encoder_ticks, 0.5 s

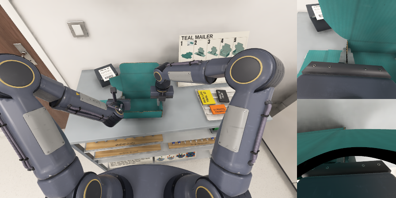R joints -12 43 12 93 -33 57 42, 481 -66 896, 1 0 -100, 1 -100 0, 10. L joints 5 37 18 132 -148 53 138, 509 145 907, 84 1 -54, 1 -100 0, 2. Torso joints 487. Base. Head 0 52. Camera 46 0 1494, 61 0 -79, 0 -100 0
1913,2533,2188,3105,1675,2700,2521,10,2101,2468,2251,3545,361,2650,3623,2,487,0,0,2048,2047,2640

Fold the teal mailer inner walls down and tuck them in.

1927,2557,2196,3111,1655,2679,2538,8,2101,2480,2248,3540,359,2658,3626,0,486,0,0,2048,2046,2640
